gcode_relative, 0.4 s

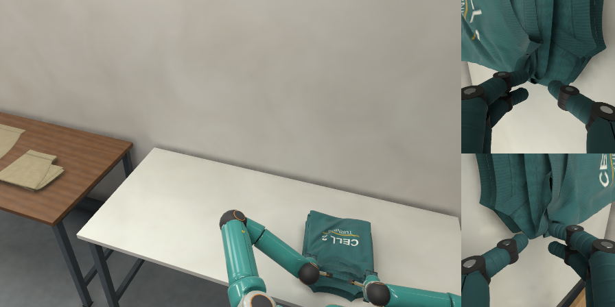R 441 -113 108, 67 -2 -74, 74 -2 67, 22, tips 0 -20 146, 12 19 146, -12 19 146. L 450 108 108, 68 -2 -74, -74 2 -68, 21, tips 0 20 146, 12 -19 147, -12 -19 147. Base. Camera -492 159 1319, 77 23 -60, 30 -95 2

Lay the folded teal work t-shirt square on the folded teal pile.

T1 G91 G1 X1.7 Y2.7 Z27.9 A2.9 B4.3 C0.9 S83.9
T1 M100 (thumb) 0.0 -34.0 0.2
T1 M100 (index) 0.0 34.0 0.2
T1 M100 (middle) 0.0 33.6 0.2
T2 G91 G1 X0.6 Y-1.2 Z27.0 A-2.8 B4.7 C-0.1 S82.5
T2 M100 (thumb) 0.0 33.2 0.1
T2 M100 (index) 0.0 -32.8 0.2
T2 M100 (middle) 0.0 -33.3 0.2
